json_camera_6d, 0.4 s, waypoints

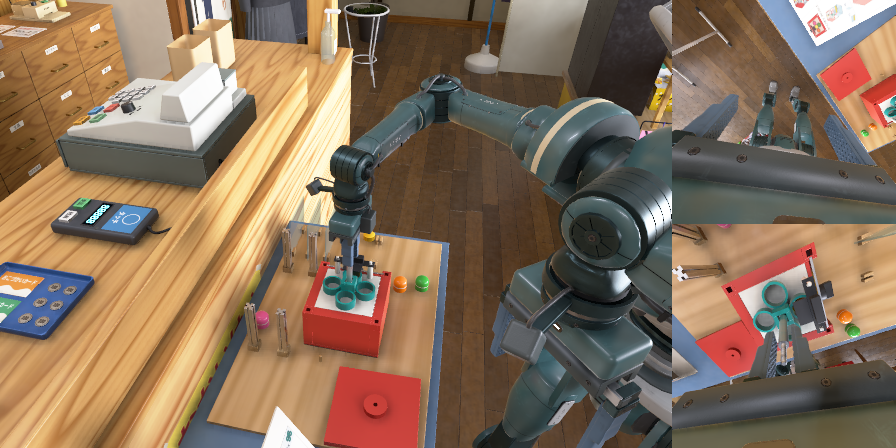R 29 63 1014, 1 79 61, 37 -57 74, 20. L 202 161 496, -1 79 61, -42 -55 72, 110. Base. Camera 876, 1 -79 -61
{"right": {"position": [0.029, 0.063, 1.014], "rotation": [-0.930, -0.217, 0.298, 0.369, -0.567, 0.737], "gripper": 0.020}, "left": {"position": [0.202, 0.161, 0.496], "rotation": [-0.905, 0.252, -0.341, -0.424, -0.554, 0.716], "gripper": 0.110}, "base": [0.000, 0.000, 0.000]}

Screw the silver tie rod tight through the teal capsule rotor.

{"right": {"position": [0.028, 0.063, 1.014], "rotation": [-0.928, -0.220, 0.301, 0.372, -0.566, 0.735], "gripper": 0.011}, "left": {"position": [0.202, 0.161, 0.496], "rotation": [-0.905, 0.253, -0.341, -0.424, -0.553, 0.717], "gripper": 0.110}, "base": [0.000, 0.000, 0.001]}
